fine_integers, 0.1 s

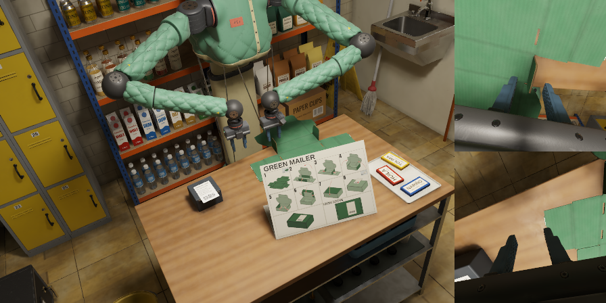R 555 -298 930, 0 0 -100, 15 99 0, 44. L 537 -104 887, 0 0 -100, -14 -99 0, 42. Base. Camera 1905 -827 2058, -74 26 -62, 43 89 -15
55547,-29780,92994,-2295,-31316,-17,4390,53744,-10381,88743,31308,-2234,30,4195,0,0,0

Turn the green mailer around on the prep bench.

55574,-29764,92975,-2296,-31318,-22,4390,53730,-10403,85489,31315,-2239,19,3424,-2,4,3
